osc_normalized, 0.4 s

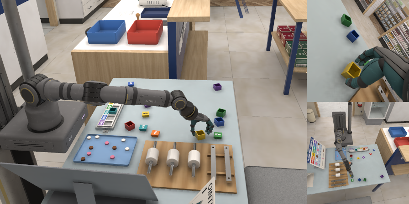R 704 89 868, 0 0 -100, 92 40 0, 48, tips 13 9 104, 18 69 105, 3 70 105. Base. Camera 704 -1016 1682, -15 84 -51, 99 15 -5

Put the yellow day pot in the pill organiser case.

[-0.001, -0.002, -0.004, 0.000, 0.004, 0.000, -0.01, 0.000, 0.040, 0.000, 0.000, -0.034, 0.000, 0.000, -0.033, 0.000, 0.000, 0.000, 0.000]
